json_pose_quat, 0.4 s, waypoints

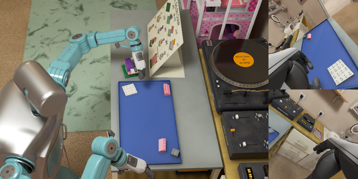R 533 -131 249, 0 0 -100, 100 0 0, 96, tips 15 -12 123, 21 106 124, 4 106 125. L 437 487 95, -2 0 -100, -58 82 1, 16, tips 17 -24 106, 17 -67 108, 6 -44 74. Base. Camera 614 -725 1500, -10 62 -78, 98 18 2
{"right": {"position": [0.533, -0.131, 0.249], "rotation": [0.000, 0.707, 0.707, 0.000], "gripper": 0.096, "thumb": [0.015, -0.012, 0.123], "index": [0.021, 0.106, 0.124], "middle": [0.004, 0.106, 0.125]}, "left": {"position": [0.437, 0.487, 0.095], "rotation": [0.007, 0.303, -0.953, -0.004], "gripper": 0.016, "thumb": [0.017, -0.024, 0.106], "index": [0.017, -0.067, 0.108], "middle": [0.006, -0.044, 0.074]}, "base": [0.000, 0.000, 0.000]}

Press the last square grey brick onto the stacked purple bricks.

{"right": {"position": [0.532, -0.131, 0.250]}, "left": {"position": [0.483, 0.419, 0.087], "rotation": [0.004, 0.373, -0.928, -0.002], "gripper": 0.012, "thumb": [0.017, -0.028, 0.105], "index": [0.017, -0.064, 0.107]}}
